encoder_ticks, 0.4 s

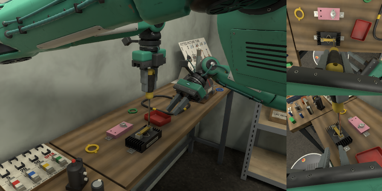R joints 8 20 -38 120 -125 73 -40, 391 32 102, 2 77 -63, 100 -3 -1, 24. L joints 71 38 -84 127 75 -95 99, 423 113 197, 1 1 -100, 21 -98 -1, 31. Torso joints 685. Camera -116 492 414, 78 -51 -35, -55 -83 0
2138,2276,1620,3415,630,2883,1595,24,2860,2478,1096,3487,2897,969,3176,31,685

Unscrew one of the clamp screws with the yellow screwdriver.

2138,2276,1620,3416,630,2883,1595,24,2908,2475,1046,3483,2918,1006,2599,0,685
